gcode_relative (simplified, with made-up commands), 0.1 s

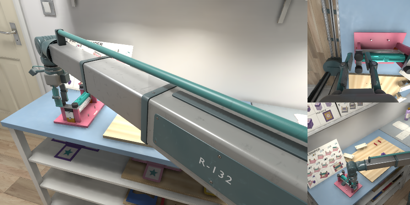R 786 -455 116, 1 0 -100, 12 -99 0, 34. Base. Camera 279 109 529, 17 -84 -52, -97 -23 5

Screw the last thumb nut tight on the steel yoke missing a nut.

G91 G1 X0.0 Y0.0 Z0.0 A-0.1 B0.0 C11.7 S34.0
